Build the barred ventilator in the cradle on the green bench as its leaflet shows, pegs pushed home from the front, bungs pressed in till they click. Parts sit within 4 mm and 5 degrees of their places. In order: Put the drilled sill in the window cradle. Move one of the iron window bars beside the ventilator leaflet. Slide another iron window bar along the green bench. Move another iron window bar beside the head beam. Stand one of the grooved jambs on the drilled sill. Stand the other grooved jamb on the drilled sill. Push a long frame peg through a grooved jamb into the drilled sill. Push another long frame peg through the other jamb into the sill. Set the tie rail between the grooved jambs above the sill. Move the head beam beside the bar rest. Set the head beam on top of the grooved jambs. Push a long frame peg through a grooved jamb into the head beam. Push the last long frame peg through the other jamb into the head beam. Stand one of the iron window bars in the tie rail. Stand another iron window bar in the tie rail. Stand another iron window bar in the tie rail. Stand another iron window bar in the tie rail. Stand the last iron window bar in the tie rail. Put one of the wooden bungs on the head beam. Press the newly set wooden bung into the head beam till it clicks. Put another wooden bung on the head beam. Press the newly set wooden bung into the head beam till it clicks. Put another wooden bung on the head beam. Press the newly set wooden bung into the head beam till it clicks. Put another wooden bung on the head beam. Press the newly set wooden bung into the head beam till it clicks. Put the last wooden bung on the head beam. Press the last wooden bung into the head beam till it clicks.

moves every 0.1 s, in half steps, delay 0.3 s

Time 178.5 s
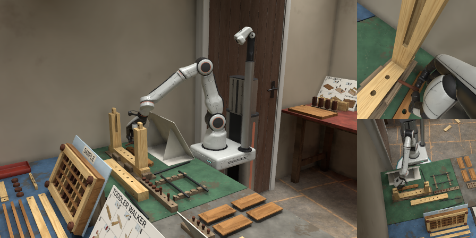C516 R426687749502597474439522577001t524550654i526579656m510564589r486561580l469560572e535562757

R486514516
hold
hold
hold
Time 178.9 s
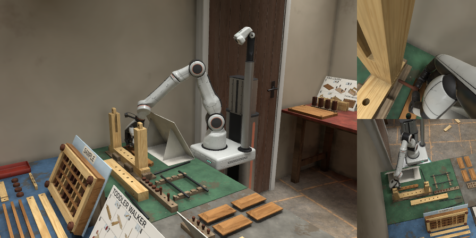C516 R419696760495594465448528581000t524550654i526580657m510564589r486561579l469560572e526565759

hold
hold
R502498498
R502500496
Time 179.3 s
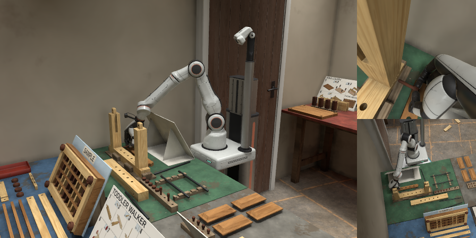C516 R418697761494594466448527581000t524550654i526580657m510564589r486561579l469560572e525565759

hold
hold
hold
R502496500500498500500
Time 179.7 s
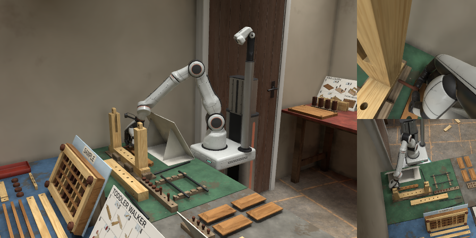C516 R418697761494594466448526581000t524550654i526580657m510564589r486561579l469560572e525565759

R502494500500494502500
R500494500498492502500
R497498496498496502500
R493500493
R493498493
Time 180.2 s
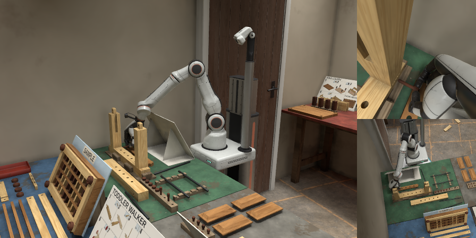C516 R419696760494594466446526580000t524550654i526580657m510564589r486561579l469560572e526565759

R493498495
R491498495
R491498495
R493498495
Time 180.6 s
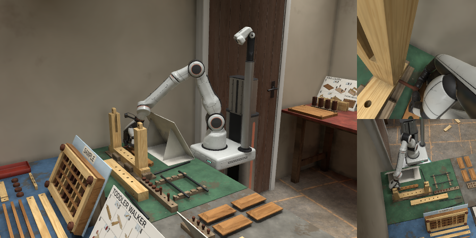C516 R417696759495593465444527579000t524550654i526580657m510564589r486561579l469560572e525565759

R495500493
R493498493
R491498495
R493498495
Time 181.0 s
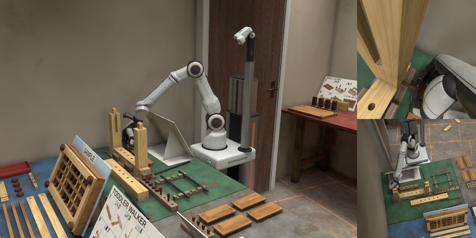C516 R415696758495593465444527579000t524550654i526580657m510564589r486561579l469560572e523566759

R495500493
R493498493
R493498495
R493498495
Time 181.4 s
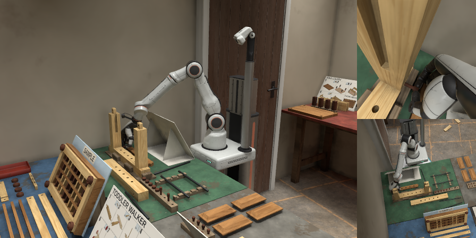C516 R413696757495593465444527579000t524550654i526580657m510564589r486561579l469560572e522566759

R493498495
R493498495
R493498495
R493498495
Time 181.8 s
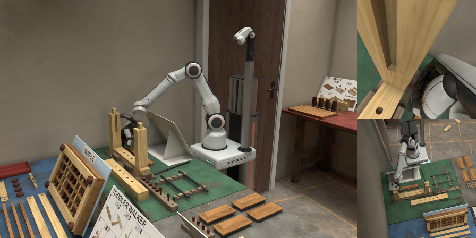C516 R411696755495593465444527579000t524550654i526580657m510564589r486561579l469560572e520567758

R493498495
R491498493
R491498493
R493496495
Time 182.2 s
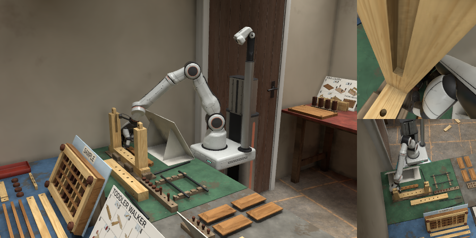C516 R409696754495593465444527579000t524550654i526580657m510564589r486561579l469560572e519568758

R497496496
R502498500
hold
hold
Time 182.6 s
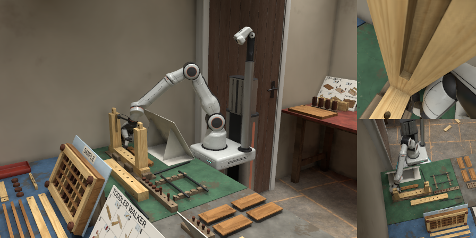C516 R407696753495593465445527579000t524551654i526580657m510564589r486561579l469560572e517568757

hold
hold
hold
Rt501505498i501495497
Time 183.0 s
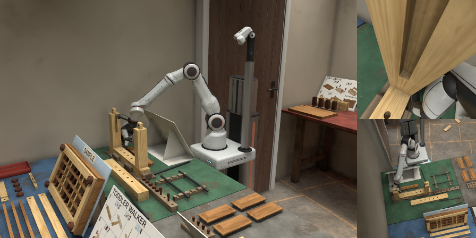C516 R407696753494593465444527579000t525551654i526580657m510564589r486561579l469560572e518568757

R500496498t500502499i500498499
Rt500499500i500501500
Ri500501500
R500498500t500498500i500501500
R504498502t500497500i500502500
R527490513502500500500t500495500i499505499m500499502r500499501l500499501
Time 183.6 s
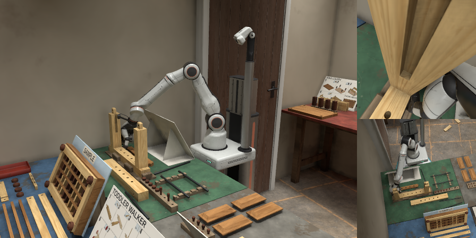C516 R407696753494593465444527579002t524549655i526582658m510564589r486561579l469560572e518568757

R552476522t500497500i499506499m500499507r500496504l501497504
R559446513506504503500t500499500i500503499m500497510r500497509l502496506
R551422498508508501500t500501500i500501500m499498511l500499506
R528436487505516495500m499500508r500500504l500499504
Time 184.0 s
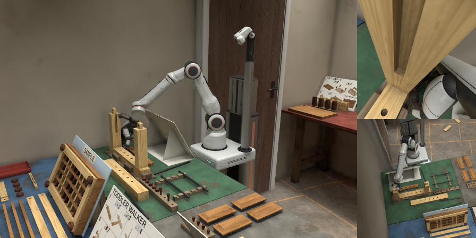C516 R411695755494594465444526579008t524546654i525585657m510564590r486560580l468559573e520567758

R506462483499524488500m500500503r500500503
R498474482494530483500m500501503r500500503l501500502
R496474483492532483500i500499500r500500503l501500502
R487484490492530485500r500500503l501500502
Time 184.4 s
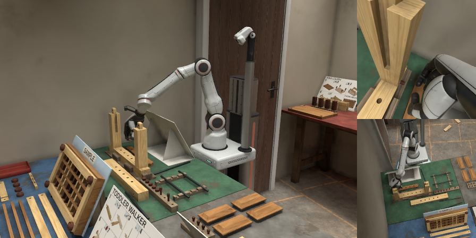C516 R419682755491595469453523585008t524546654i525588657m509562603r486558589l469556580e534562758

R476494495494524485500m500500501l500500503
R482502500495514489500l500500502
hold
hold
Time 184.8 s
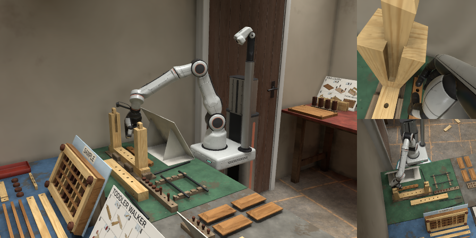C516 R417677752494594466476531592008t524546654i525587657m509562605r486557593l470556583e529564756

hold
hold
hold
hold
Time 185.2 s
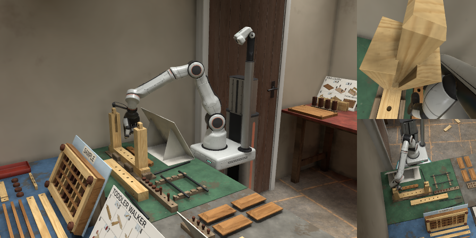C516 R415678752496594465481533592007t524546654i525587657m509562605r486557593l469556584e524566756

R502498502
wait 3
Rt500499502i500502503m500500501
Rt500491511i498514514m499501512
Rt499470521i501536521m497518547
Rt500452519i507550515m496557566
Rt500455508i505539504m498574552
Rt498471498i507516499m503557519
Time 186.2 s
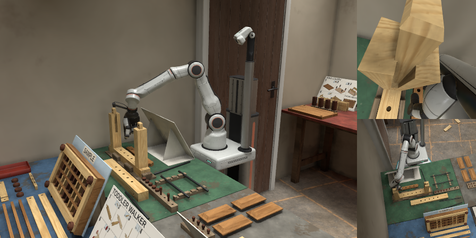C516 R415678752496594465481533592013t524543659i524593664m509561609r486557593l469556584e524566756

Ri504507498m504533502
hold
Rt499498500i501503499
hold
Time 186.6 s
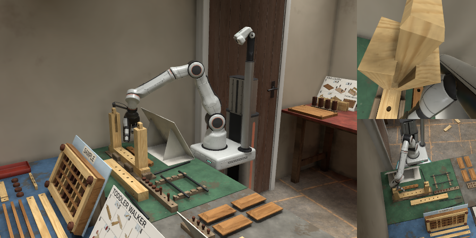C516 R415678752496594465481533592129t523489677i530645678m506634679r486557593l469556584e524566756

hold
hold
hold
hold
hold
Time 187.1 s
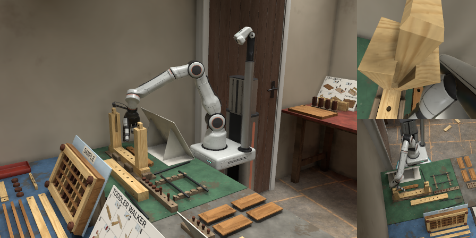C516 R415678752496594465481533592137t521484675i533647677m509649678r486557593l469556584e524566756

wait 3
R519496490502510498500t500506502i500498501m500499500
R535492480506522499500t500512502i500492501m500493500
R537492474508526497500t500515501i500488500m500488500
R531496476507524495500t500511500i500490500m500488500
R527500475507524495500t500508499i500491499m500488500
R525500477507524495500t500510500i500489500m500488500
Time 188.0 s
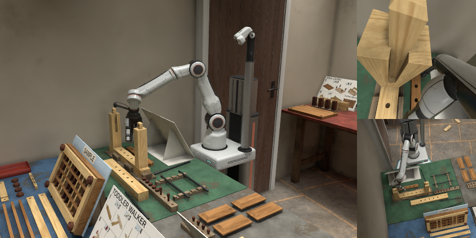C516 R420677749493595469491531595127t521494677i533640679m509644678r486557593l469556584e526565755

R525500477505524495500t500512500i500489500m500488500
R523502479505524495500t500512500i500488500m500488500
R523504479505526493500t500510500i500489500m500488500
R521502478505526493500t500509500i500488500m500488500
